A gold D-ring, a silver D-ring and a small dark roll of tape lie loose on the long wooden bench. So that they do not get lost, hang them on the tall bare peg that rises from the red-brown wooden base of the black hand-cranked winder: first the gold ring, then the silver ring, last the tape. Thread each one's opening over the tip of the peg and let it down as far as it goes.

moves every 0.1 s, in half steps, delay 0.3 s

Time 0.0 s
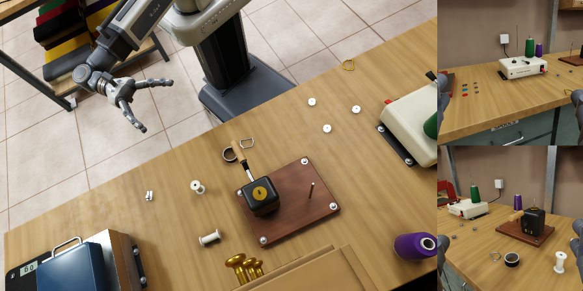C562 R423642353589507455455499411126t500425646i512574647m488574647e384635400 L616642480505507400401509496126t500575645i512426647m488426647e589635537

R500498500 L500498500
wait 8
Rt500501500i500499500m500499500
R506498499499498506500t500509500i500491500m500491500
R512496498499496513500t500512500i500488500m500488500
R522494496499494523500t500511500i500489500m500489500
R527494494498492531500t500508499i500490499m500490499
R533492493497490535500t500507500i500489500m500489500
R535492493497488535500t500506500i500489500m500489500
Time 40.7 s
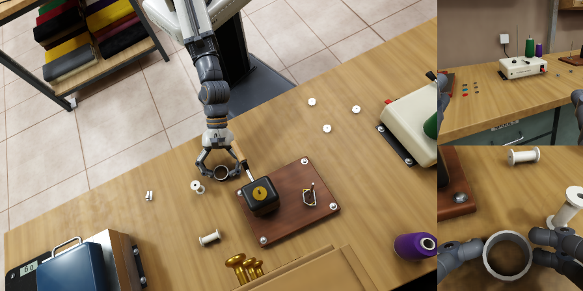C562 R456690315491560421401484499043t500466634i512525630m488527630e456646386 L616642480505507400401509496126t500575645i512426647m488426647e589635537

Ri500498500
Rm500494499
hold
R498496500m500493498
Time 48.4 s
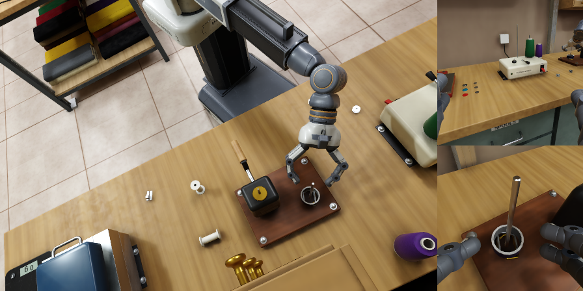C562 R519667305479560423402487517060t500461638i512538639m488538639e517628373 L617642480505507400401509496126t500575645i512426647m488426647e589635537

R511468541
R505480525
R502490512
hold
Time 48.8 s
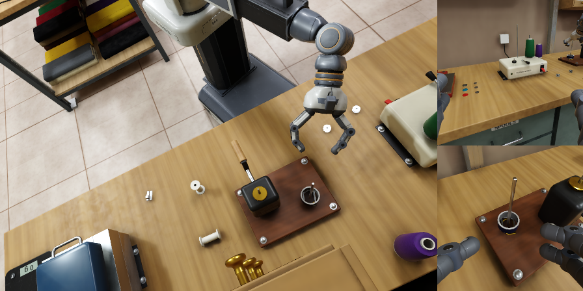C562 R523657319478560423402485516060t500461638i512538639m488538639e519620384 L617642480505507400401509496126t500575645i512426647m488426647e589635537

hold
hold
hold
hold
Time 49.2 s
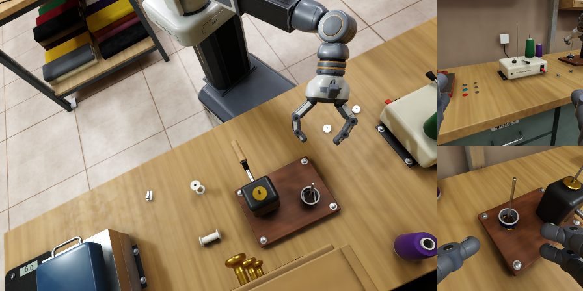C562 R524655321478560423402485516060t500461638i512538639m488538639e520619385 L617642480505507400401509496126t500575645i512426647m488426647e589635537

hold
hold
hold
hold
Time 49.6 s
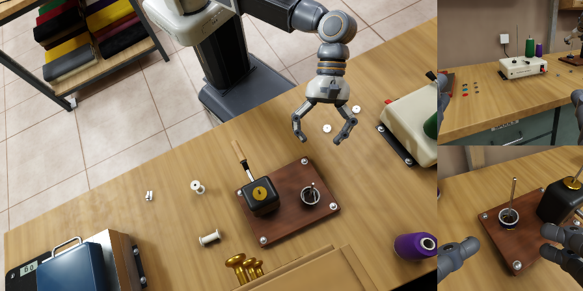C562 R524655321478560423402485516060t500461638i512538639m488538639e520619385 L617642480505507400401509496126t500575645i512426647m488426647e589635537

hold
hold
hold
hold
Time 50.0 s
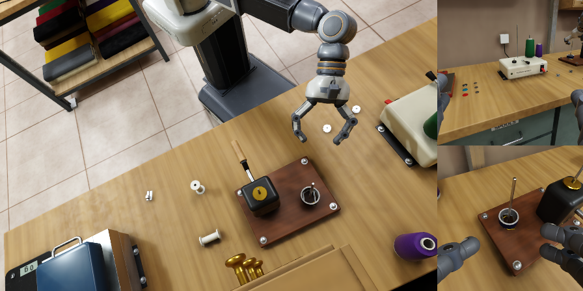C562 R524655321478560423402485516060t500461638i512538639m488538639e520619385 L617642480505507400401509496126t500575645i512426647m488426647e589635537

done
